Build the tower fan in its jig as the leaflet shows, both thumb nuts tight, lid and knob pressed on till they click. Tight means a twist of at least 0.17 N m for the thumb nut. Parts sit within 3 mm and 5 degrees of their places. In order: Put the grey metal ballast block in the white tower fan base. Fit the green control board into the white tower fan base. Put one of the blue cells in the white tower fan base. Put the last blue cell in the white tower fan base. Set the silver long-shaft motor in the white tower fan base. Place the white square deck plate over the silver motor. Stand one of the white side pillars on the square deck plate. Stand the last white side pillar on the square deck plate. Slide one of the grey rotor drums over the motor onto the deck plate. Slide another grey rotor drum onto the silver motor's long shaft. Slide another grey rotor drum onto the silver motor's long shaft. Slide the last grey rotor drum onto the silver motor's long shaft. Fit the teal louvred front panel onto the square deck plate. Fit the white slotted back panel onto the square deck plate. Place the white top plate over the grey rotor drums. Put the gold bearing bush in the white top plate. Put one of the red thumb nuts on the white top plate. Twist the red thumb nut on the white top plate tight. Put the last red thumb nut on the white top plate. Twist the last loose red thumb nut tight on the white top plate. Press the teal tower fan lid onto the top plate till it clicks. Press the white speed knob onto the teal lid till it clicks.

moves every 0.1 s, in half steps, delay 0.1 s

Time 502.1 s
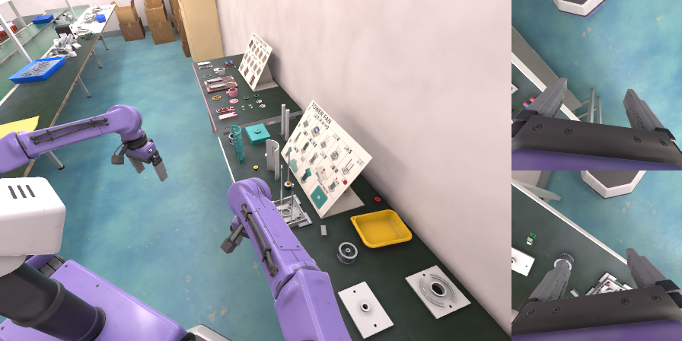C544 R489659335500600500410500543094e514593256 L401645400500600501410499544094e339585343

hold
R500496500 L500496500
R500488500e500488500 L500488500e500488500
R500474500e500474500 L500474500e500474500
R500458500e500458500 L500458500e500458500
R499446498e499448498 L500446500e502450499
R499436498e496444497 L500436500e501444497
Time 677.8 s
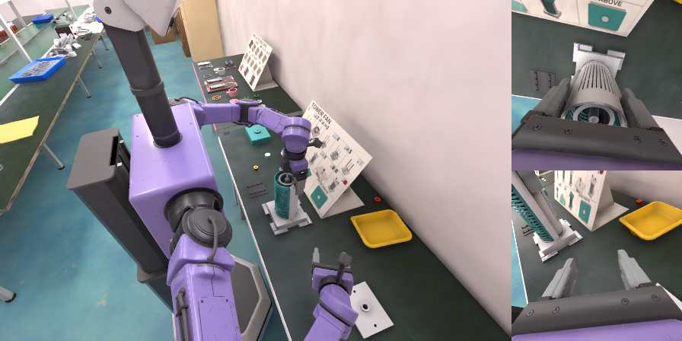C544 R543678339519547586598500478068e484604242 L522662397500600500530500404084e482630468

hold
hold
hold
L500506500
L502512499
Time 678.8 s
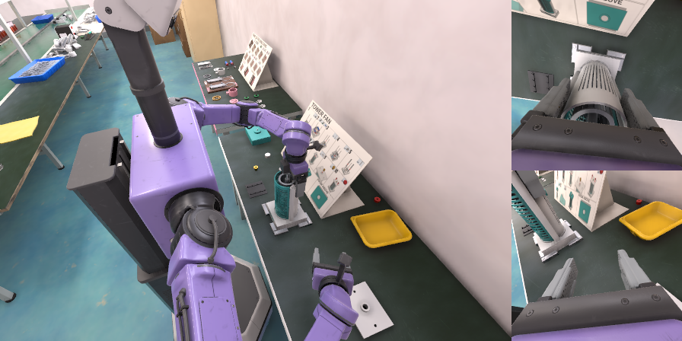C544 R543678339519546586598500478068e484604242 L522665397500600500530500405084e482631467

hold
R505504493492500502500 L500500500500500500514
R512508485482500505500 L500496500
R522514473470498507500 L500476500
R527518465462498509500 L500452500
R530520459455498510500 L500430500e516464496
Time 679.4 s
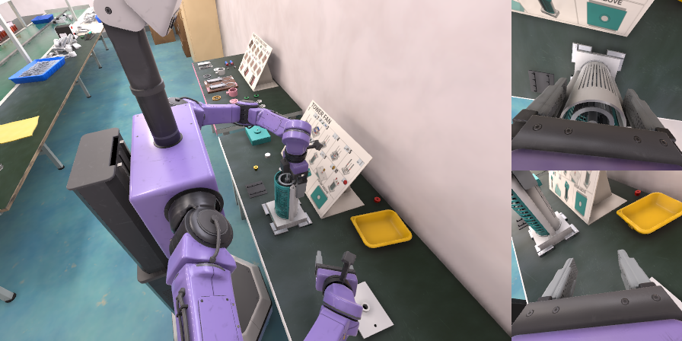C544 R545680336518556581598500479068e485603242 L522663397500600500530500405094e482631468

R533520455453500509500 L501422502
R535520454453500509500 L498418505
R536520452451500510500 L497418515500504500500
R534520453451500510500 L489424549500512500500
R534518453451500510500 L484436585500520500500
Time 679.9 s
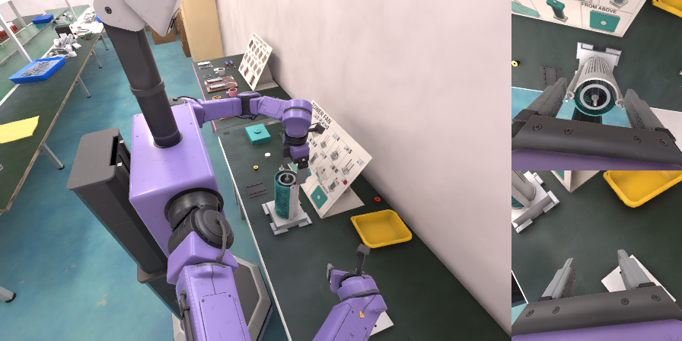C544 R551684327512580559598501480068e489603243 L522647398500600500529500404094e485622468

R534516453452500507500 L478452616500526500500
R534514453452498507500 L474468631501530502500
R532516454451498510500 L473488637501532502500
R533516451451498510500 L473502637501532502500
R532514454453500509500 L473518637500532500500e388500575
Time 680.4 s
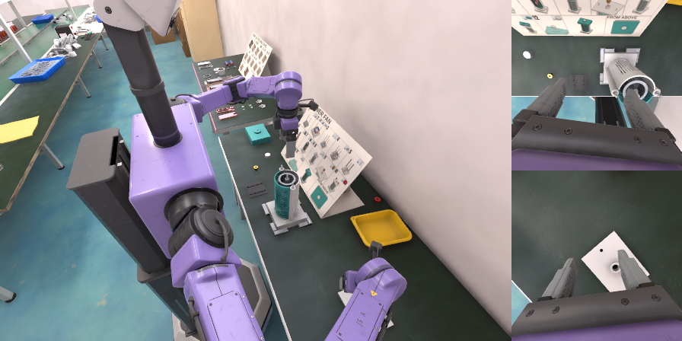C544 R559688316505597525598500480068e498611247 L517639425501600500507500400094e468613487

R530512455455500510500 L473526637500532500500
R524508465463500508500 L473532637500532500500
R516506475472498506500 L472532635501532502500
R509504486 L473532634501532502500
L473532632501532502500
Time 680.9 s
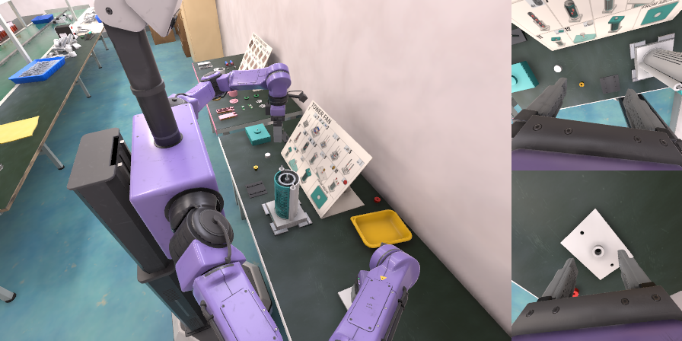C544 R564690309500600501598500480068e505617252 L511645453500600500484500401094e444612499

L473532632500530500500
L473530629500530500500
L476526612502526499500
L481520589502520499500
L488512554502512499500
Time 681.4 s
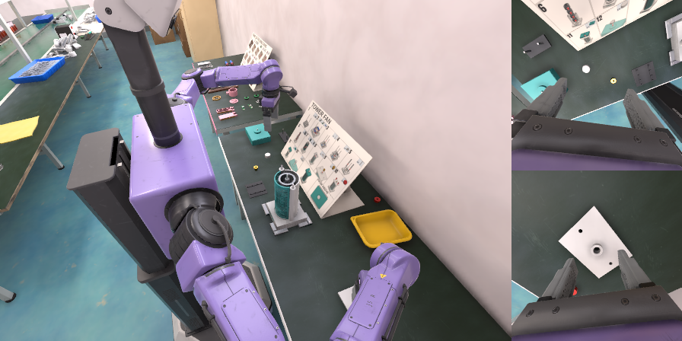C544 R564690309500600500598500481068e505617252 L506651478500600500464500407094e426610501

hold
hold
hold
hold
R500520500500500500476
R500538500
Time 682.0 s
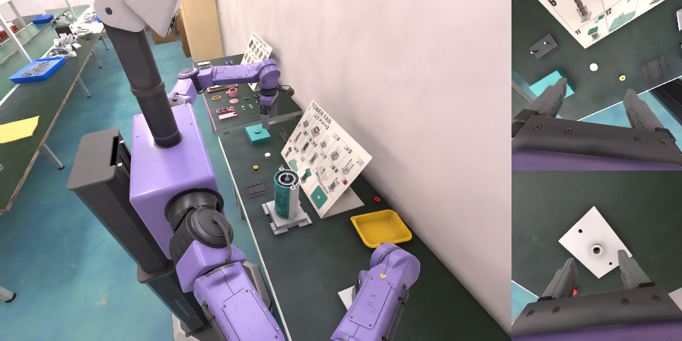C544 R564690309500600500598500481068e505617252 L505652481500600500462500408094e424609501

R500556500
R500556500
R500548500
R500536500
R498522501
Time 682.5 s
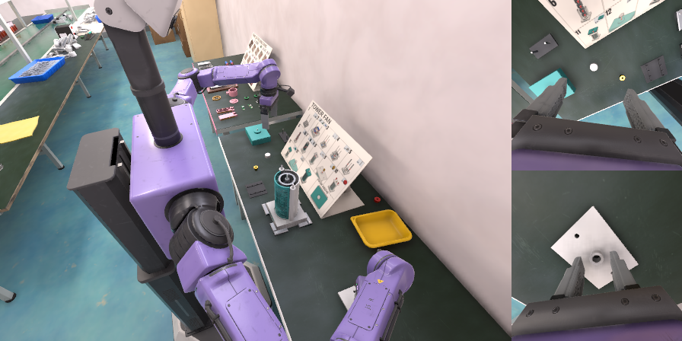C544 R564699309500600500598500481044e506620253 L505652481500600500462500408094e424609501

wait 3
R502500499500500500460
R502500499500500500460
R500500500500500500460
hold
hold
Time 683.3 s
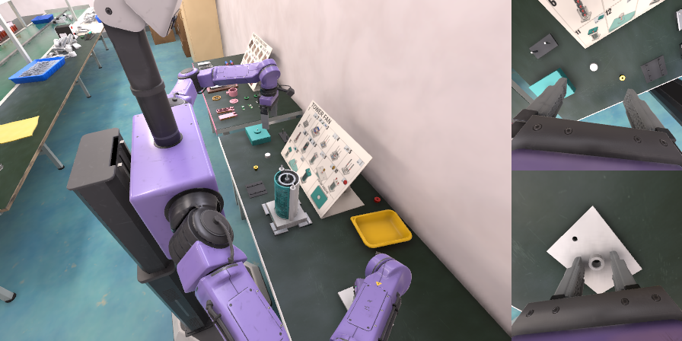C544 R564702309500600500598500481044e507621254 L505652481500600500462500408094e424609501

hold
R500500500500500500467
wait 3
R497472515
R491446534
R482420564
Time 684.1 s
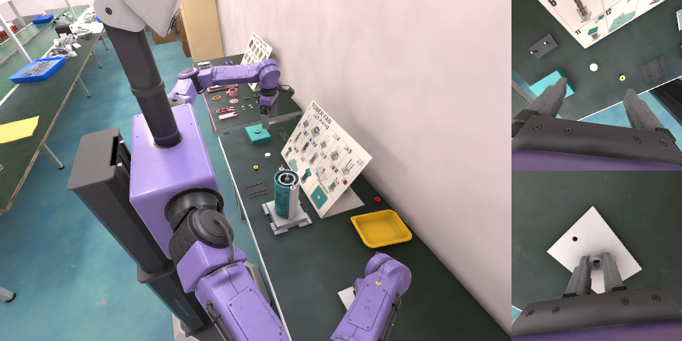C544 R564700310500600500598500481023e507620254 L505652481500600500462500408094e424609501

R472414587498502501500
R467412604
R467412608
R467412608e549508546
R467412608e553508553
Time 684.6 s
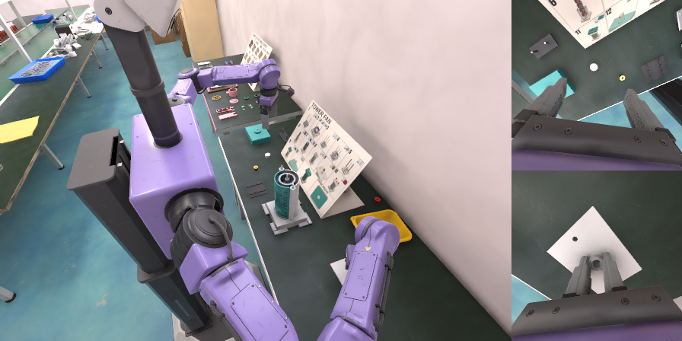C544 R558682328500600499598500480023e514620260 L505652481500600500462500408094e424609501

R465412609e558504562
R468412610500502500500e560502570
R468412610 Le504506498
R468412610
R466414611
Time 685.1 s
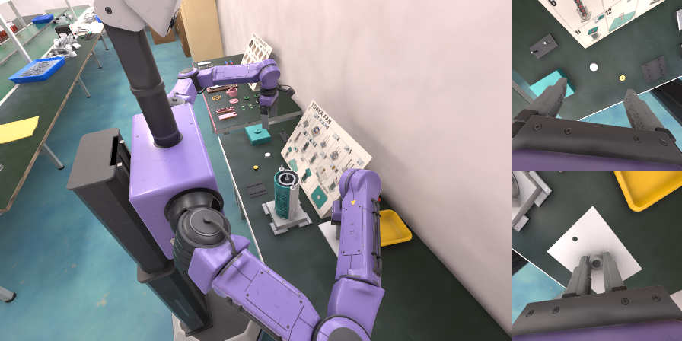C544 R551664351500600499598500479023e526620275 L505652481500600500462500408094e425610501

R466416611
R465420614503502501500
R466424611
R470434597
R476448578
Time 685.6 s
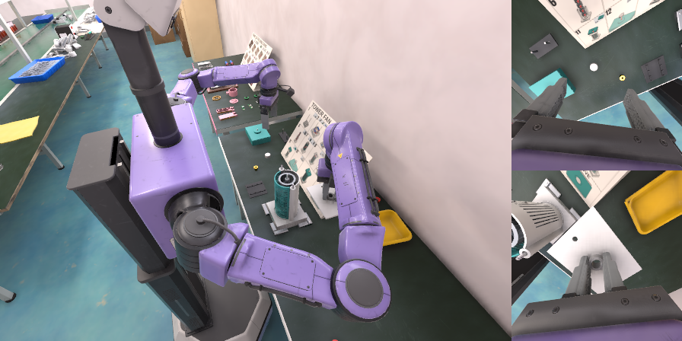C544 R544647374499600500598500478023e536613296 L505652481500600500462500408094e425610501

R484468547
R492484523
hold
hold
hold
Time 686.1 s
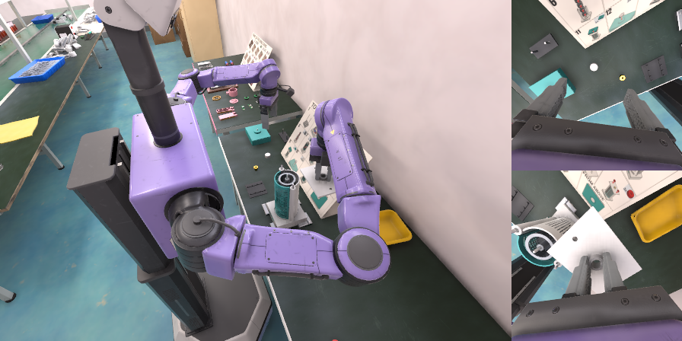C544 R542641382500600500597500478023e538610302 L505652481500600500462500408094e425610501

hold
R479502511
R457502521
R434504530
R427504534e502518542
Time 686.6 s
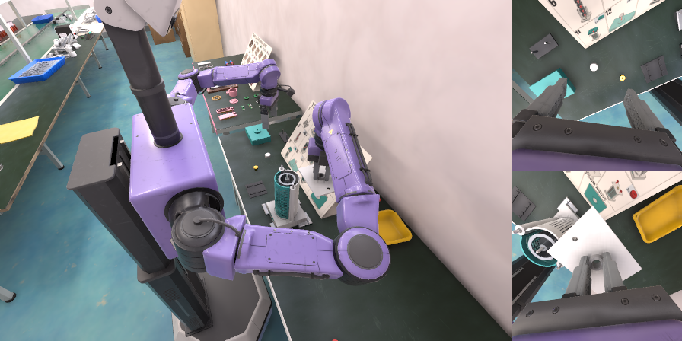C544 R538642384500600500598500478023e538611305 L505652481500600500462500408094e425610501

R424504536
R424504536
R424504536
R426504535
R442508528500498500500
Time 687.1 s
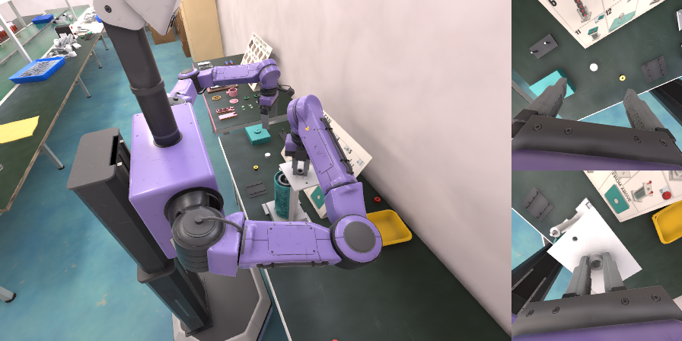C544 R524643391500600500597500478023e538614313 L505652481500600500462500408094e424610501

R462512518
R481516508
R494518501
R500518500
R500516500
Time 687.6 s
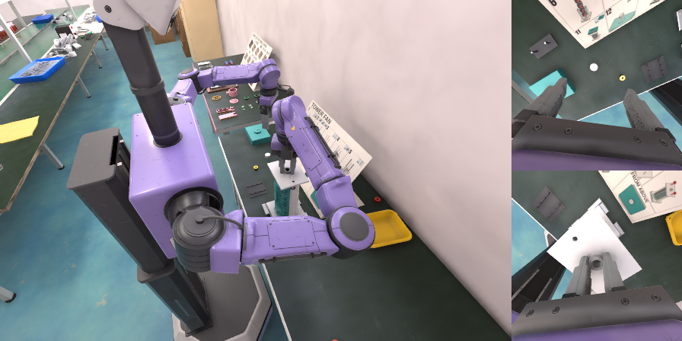C544 R516646395500600500598500479023e537617318 L505652481500600500462500408094e424610501

R500512500
hold
hold
hold
R500506500
R500512500
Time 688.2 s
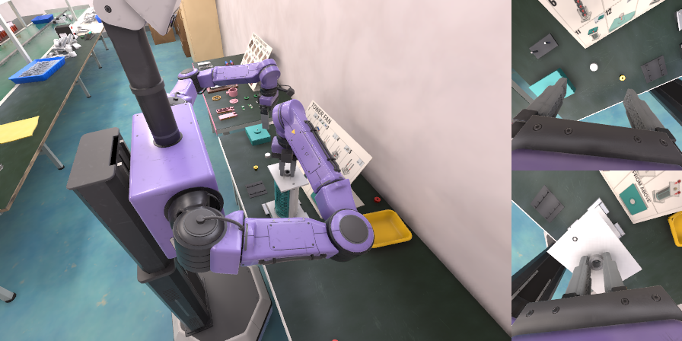C544 R516648395500600500598500479023e537618318 L505652481500600500462500408094e424610501

R500518500
R500518500
hold
hold
hold
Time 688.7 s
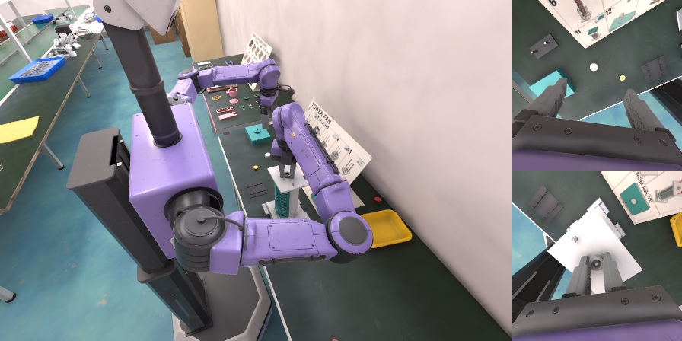C544 R516650395500600500598500479023e537620317 L505652481500600500462500408094e424610501

hold
R500502500497500499516 L489522488500516500500
R499498498 L477546474500530500500
R503474496500500500500 L461578457500550500500
R509450491 L452594448500560500500
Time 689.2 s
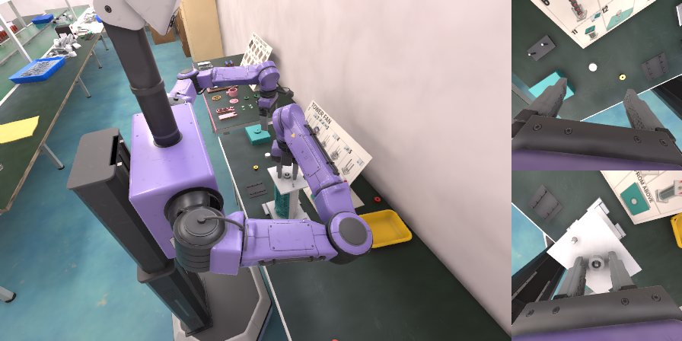C544 R516651395500600499598500479039e537619317 L503656479500600500453500412094e422610501

R535438468502504499500 L447604442500568500500
R561444440500508500500 L445606439498570501500
R585468417500512500500e500478405 L445606439498570501500
R595496405500512500500e491498394 L448602439498566501500
R593532406500512500500e483516396 L455588449500558500500
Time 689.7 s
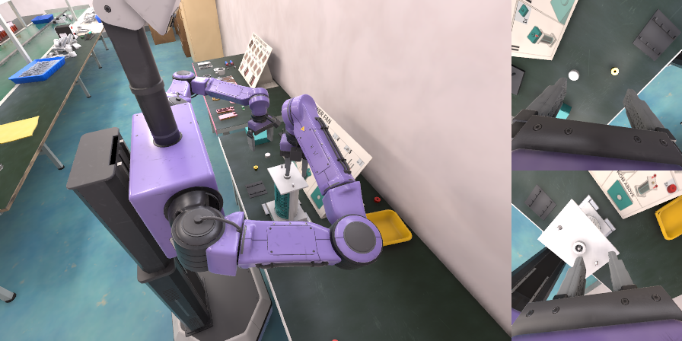C544 R526641385500600500597500474039e538613304 L492678467500600500417500444094e416612501

R588558410498512501500e476530399 L463568461499546498500
R582578416498510501500 L477542478499528498500
R581586419499510498500
R580588420499510498500
R580588420499510498500 L499500498
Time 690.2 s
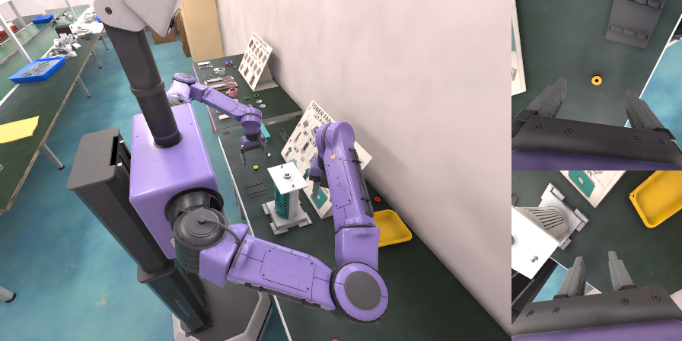C544 R544654367499600500594501467039e532620285 L486689461500600500405500468094e415614500

R578588420499510498500
R578590420499510498500
R578588420499510498500e466530457
R576586421500510500500
R567574431500510500500
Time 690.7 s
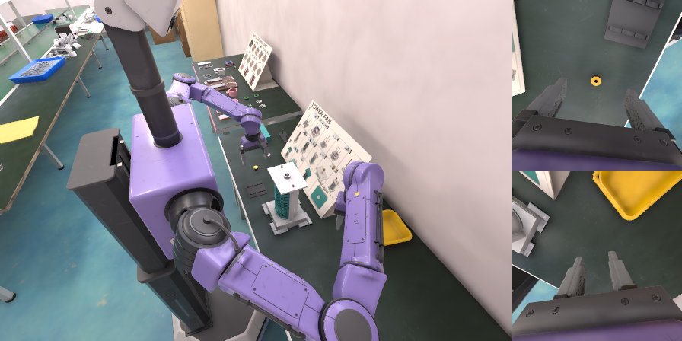C544 R561672351500600500592500460039e525625274 L486689461500600500405500467094e415613500

R552560445
R533536469
R516516487499502498500
hold
R500500500
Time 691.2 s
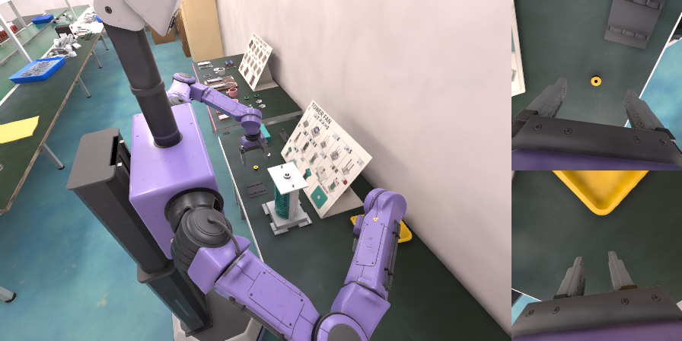C544 R569682342500600500590500456039e523627272 L486689461500600500405500467094e415613500

hold
hold
L501518502500500500495
L501538502
L501554502500500500495
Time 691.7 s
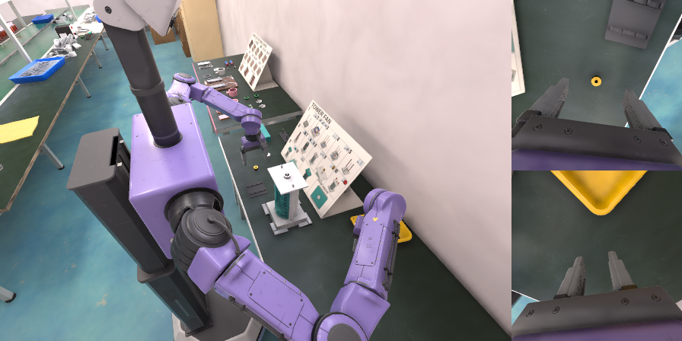C544 R569682342500600500590500456039e523627272 L486692461500600500405500467089e416614500

L501554502
L500546500500500500495
L498536501
L499520498500500500495
L500510500
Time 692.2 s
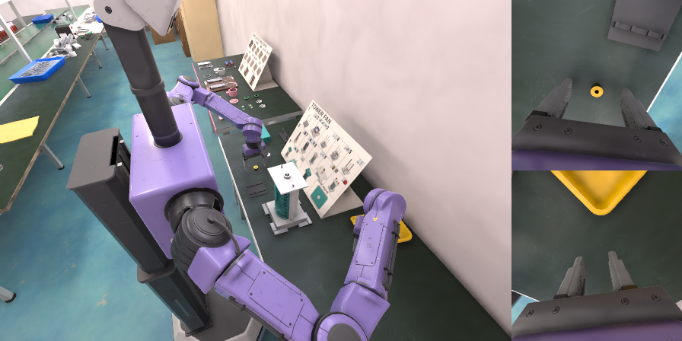C544 R569682342500600500590500456039e523627272 L487701461500600500405500467074e418617500

L500502500500500500495
hold
L500500500500500500495
hold
L500500500500500500495
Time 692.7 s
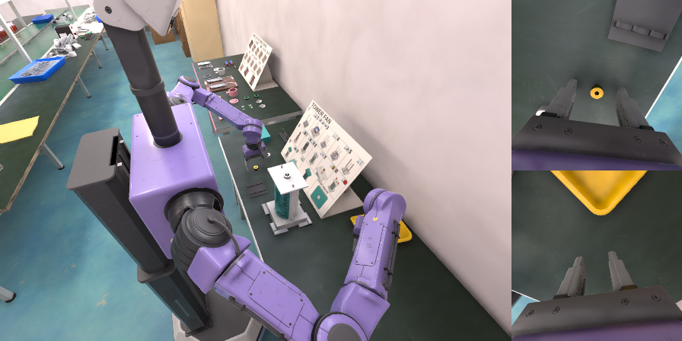C544 R569682342500600500590500456039e523627272 L487701461500600500405500467064e418617500

hold
L500500500500500500495
L500500500500500500460
L500500500500500500460
L500500500500500500476
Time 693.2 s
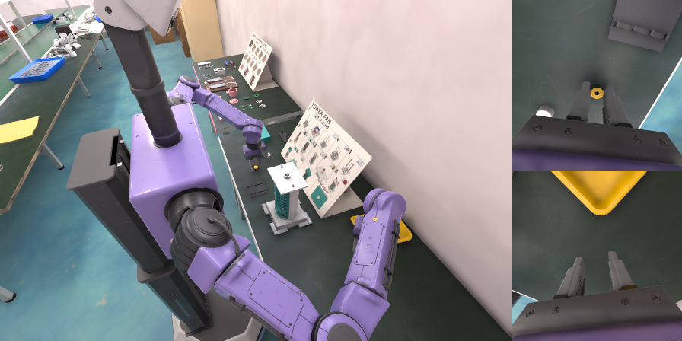C544 R569682342500600500590500456039e523627272 L487701461500600500405500467019e418617500

hold
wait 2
L503470489500496500500
L510440477500492500500
L521410455500486500500e519502501
L528400438500480500500
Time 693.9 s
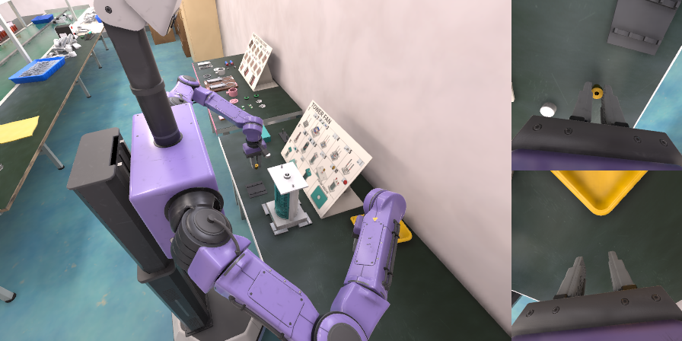C544 R569682342500600500590500456039e523627272 L488694458500600500407500464019e419616500

L533396426500476500500
R500500500 L535394420500474500500
L535392420500474500500
L535392420501474502500
L535392420501474502500
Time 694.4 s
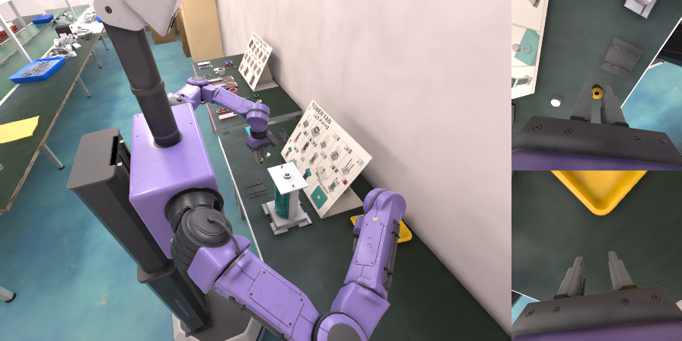C544 R569682342500600500590500456039e523627272 L495671442501600500415501448019e434618500

L535392420501474502500
L535392420500474500500e613484470
L535394420500474500500e610480464
L532394420500476500500e610474456
L534394419500474500500e609458445
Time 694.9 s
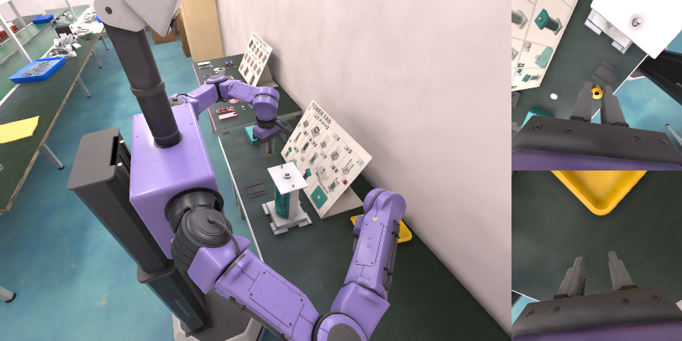C544 R569682342500600500590500456039e523627272 L502651427500600500425500434019e453616495

L537402412500472500500e607458437
L543416405500470500500
L546452394498466501500
L548484389500464500500
L543512401499468498500
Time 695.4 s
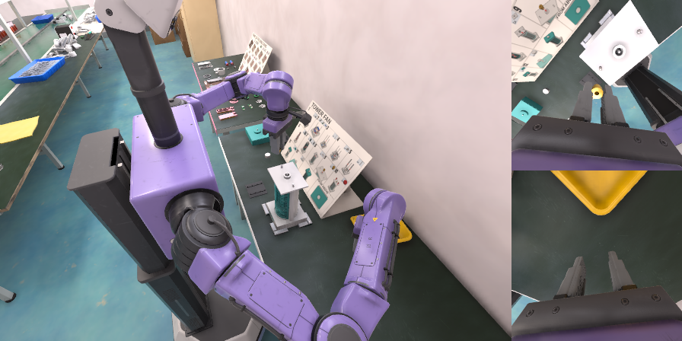C544 R569682342500600500590500456039e523628272 L510634408499600501441500419019e476607482

L535522420499474498500
L522518452
L508512477499492498500
hold
L500502500
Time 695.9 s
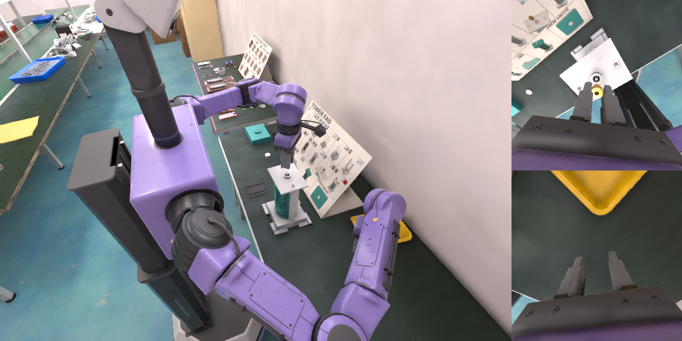C544 R569682342500600500590500456039e523628272 L516637395500600500454500411019e486609469

hold
hold
L501520502
L501538502
L501548502
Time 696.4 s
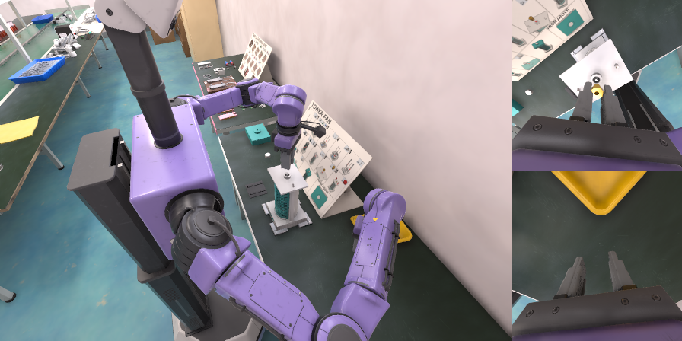C544 R569682342500600500590500456039e523628272 L516638395500600501454501411019e486610469

L503540501
L502528499
L500520500
L500512500
hold
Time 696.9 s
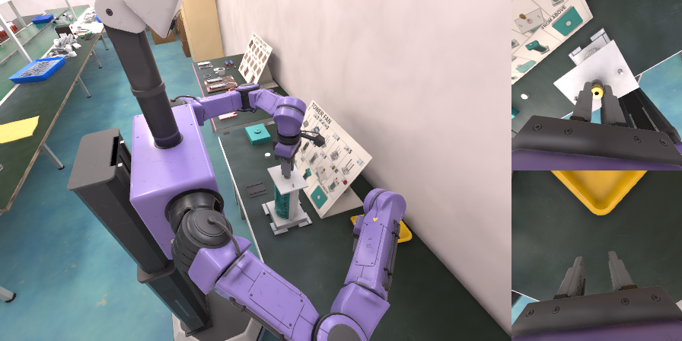C544 R569682342500600500590500456039e523628272 L516646395500600500454500411019e486614469

L500502500
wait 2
L500508500
L500514500
L498516501
hold
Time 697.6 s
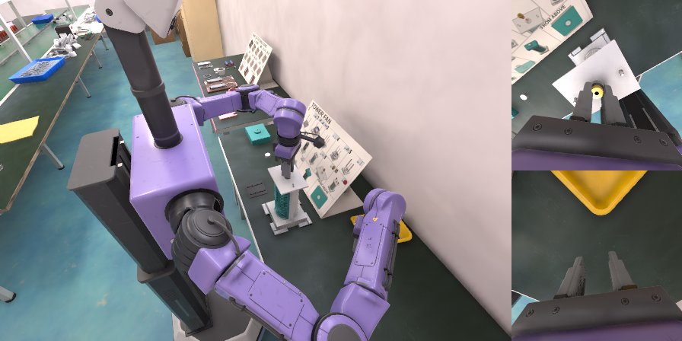C544 R569682342500600500590500456039e523628272 L516648395500600500454500411019e485616469

hold
L500500500
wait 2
R492502484500508500504 L500500500498500501517
R480504467500518500500 L500496500
R468508444500530500500 L499474503
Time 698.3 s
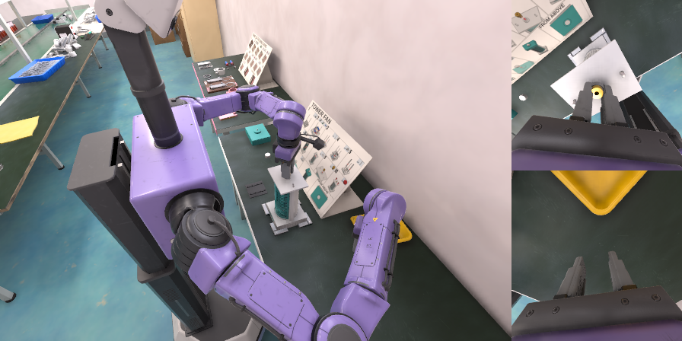C544 R569682341500600500589500454043e521627270 L516648395500600500454500411036e485617470

R461510430500538500500 L501452511
R455512420500544500500 L504448546e483470527
R454514418500544500500 L511462585e459474555
R453512419500546500500 L513478620500498500500e436484577
R454514421500544500500 L515488635e425484580
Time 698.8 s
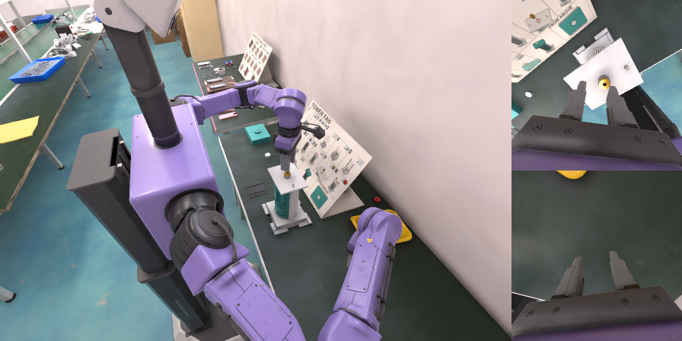C544 R560685326500600500573500431043e510623257 L517641403500600500454500411036e480612477

R453512419500546500500 L516490638e420486576
R453512416500544500500 L518492637e420484567
R453514416501546502500 L517494636502498499500e423486556
R453512416501544502500 L516492638
R454514418501546502500 L516492638
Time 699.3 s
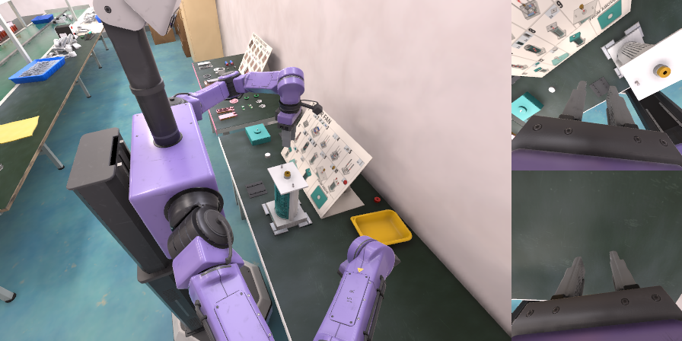C544 R551687309501600500547500412043e496609246 L521639432500600499455500411036e463609491

R453514419498544501500 L516494638
R454512418498544501500 L516492638500498500500
R456512421500542500500 L515492632
R465510433500536500500 L513494615
R472508451500528500500 L512496591e473496510
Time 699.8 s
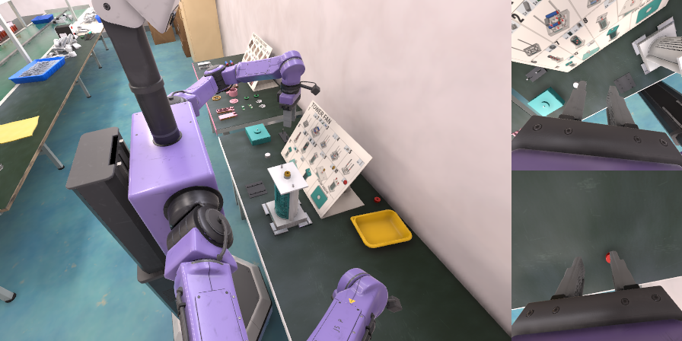C544 R541690292500600500516500401043e484595243 L524637460500600499456499410036e451605497

R482504471e477480499 L507498555
R493502486e492490502
hold
hold
L500500500
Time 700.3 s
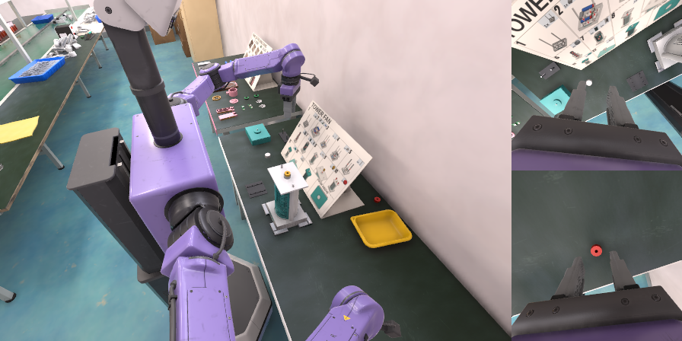C544 R539691287500600500507500400043e482592243 L525637470500600499456499410036e449605498

hold
R498510501
R498530501
R498548501
R500558500
R500554500
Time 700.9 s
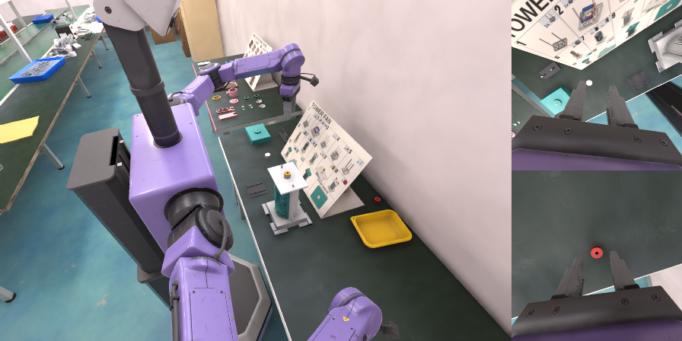C544 R538695287500600500507500400043e483594243 L525637470500600500456500410036e449605498

R500546500
R500530500
R500516500
hold
hold
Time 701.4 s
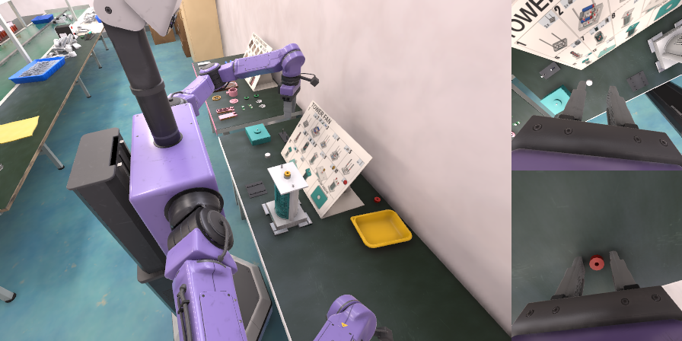C544 R538703287500600500507500400043e487599243 L525637470500600500456500410036e449605498

hold
R500500500500500500460
R500500500500500500460
R500500500500500500465
hold
hold
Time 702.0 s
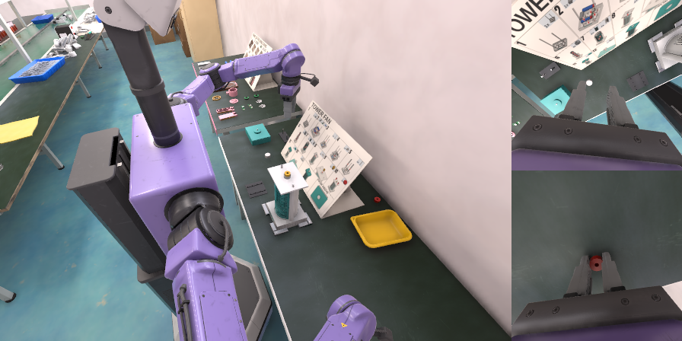C544 R538704287500600500507500400021e487599243 L525637470500600500456500410036e449605498

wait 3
R502474512500496500500
R507448530500488500500
R515424558500476500500
R518416581500466500500
R523414594500460500500
R523414599500458500500
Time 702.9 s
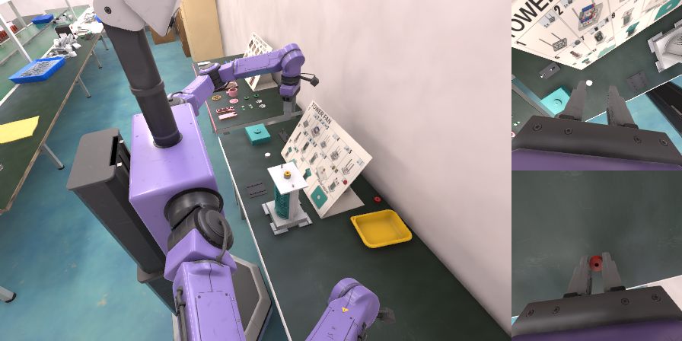C544 R541692296500600500521500402021e488600243 L525637470500600500456500410036e449605498

R524416601501458502500
R525416602501458502500
R525416602500458500500
R525414602500458500500
R525414602500458500500
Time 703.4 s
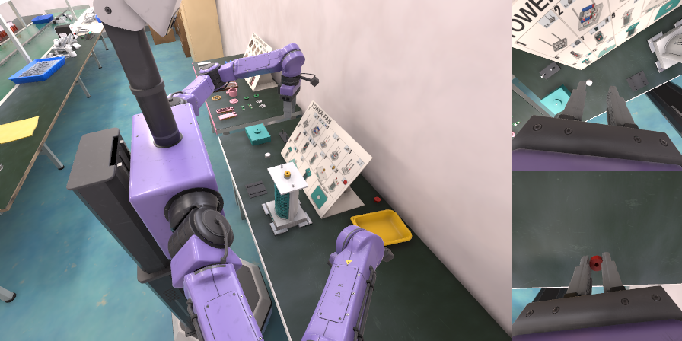C544 R546674317500600500549500413021e501612249 L525637470500600500456500410036e449605498

R522416602500458500500
R511420603500456500500
R500426602500454500500
R479438602500454500500
R465448600500454500500
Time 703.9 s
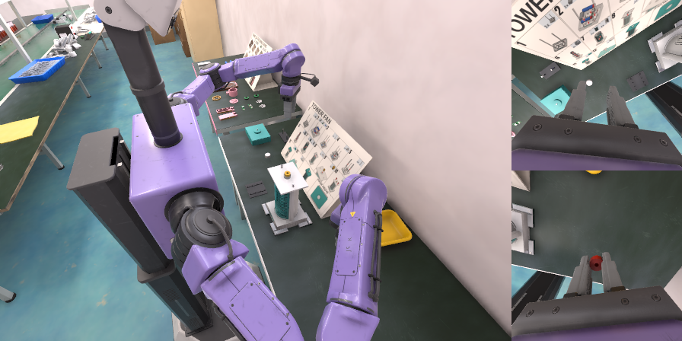C544 R548657338500600500574500433021e519618264 L525637470500600500456500410036e449605498

R449458597500454500500
R441462594500454500500
R434466594501454502500
R433468592501454502500
R431468593501452502500
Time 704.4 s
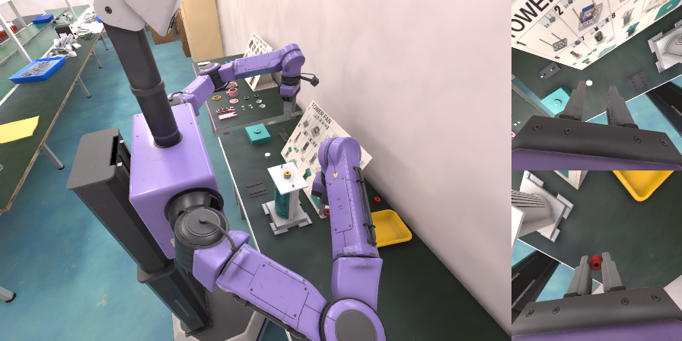C544 R538648359500600499592500461021e530615280 L525637470500600500456500410036e449605497

R433468592500452500500
R433468592500454500500
R437470590500456500500e528482600
R445474576503462501500e518488590
R458480558503470501500
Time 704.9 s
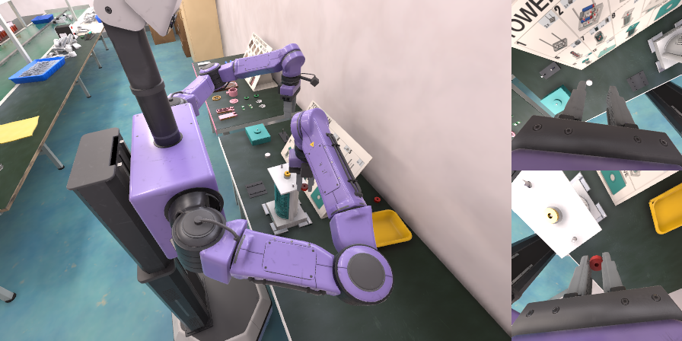C544 R524642378500600499600500493021e537611301 L525637470500600500456500410036e449605497

R475488534503482501500
hold
hold
R500500500
hold
